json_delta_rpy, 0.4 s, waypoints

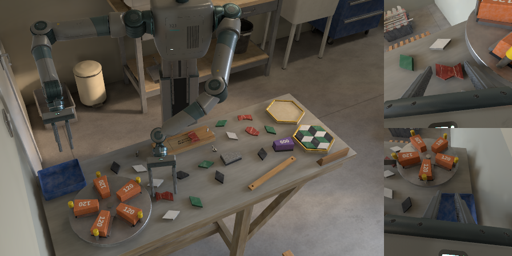R 579 -597 1062, 63 11 -77, 17 -99 0, 36. L 748 -196 880, 71 -1 -71, -2 -100 0, 90. Base. Camera 1793 -266 2235, -72 13 -68, 17 99 1

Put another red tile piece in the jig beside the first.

{"right": {"position": {"x": -0.1, "y": 0.7, "z": 0.6}}, "left": {"position": {"x": 1.4, "y": 0.0, "z": -6.3}, "rotation": {"roll": -0.1, "pitch": -0.1, "yaw": 0.0}}}
